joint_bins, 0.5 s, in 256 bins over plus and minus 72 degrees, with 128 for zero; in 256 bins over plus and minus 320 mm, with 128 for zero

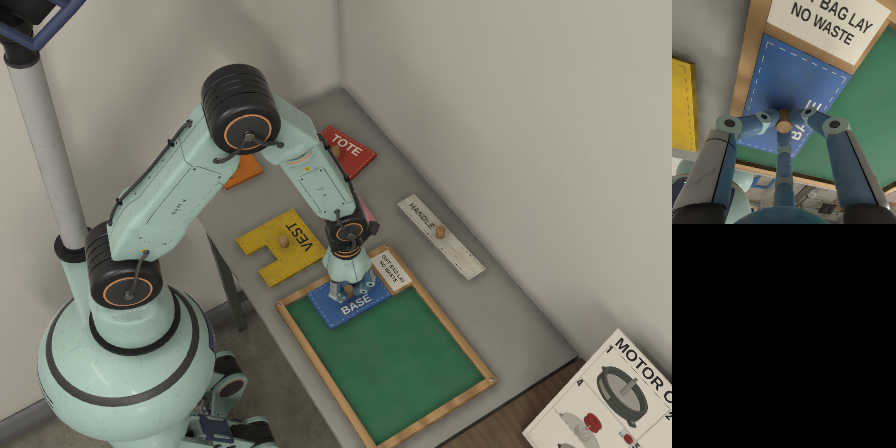R joints 10 28 126 2 18 82, 358 -74 36, 0 -2 -100, -6 -100 2, 13, tips 0 -14 145, 12 8 146, -12 8 146. Torso joints 276. Base. Camera 15 -823 1425, 23 53 -81, 89 -46 -4

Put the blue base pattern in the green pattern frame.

128 129 128 128 128 128 33 128 117 134 142 136 138 115 136 138 128 128 128 128
